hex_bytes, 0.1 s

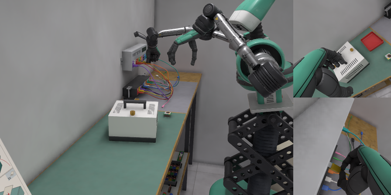R 13 370 1836, -21 98 -2, 34 9 94, 0, tips 15 39 107, 19 53 109, 7 45 63, -10 43 57, -22 41 51. L 151 231 1211, 0 100 0, 97 0 -26, 61, tips 15 -9 125, 21 -85 126, 4 -85 125, -12 -86 122, -27 -87 110. Base. Camera 538, 0 30 95, 100 -1 0

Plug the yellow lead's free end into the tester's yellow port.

800800800800800800FFF8008008008008008008008008008008008008008008008008008008008008005E0800800800800800800800800800800800800800800800800800800
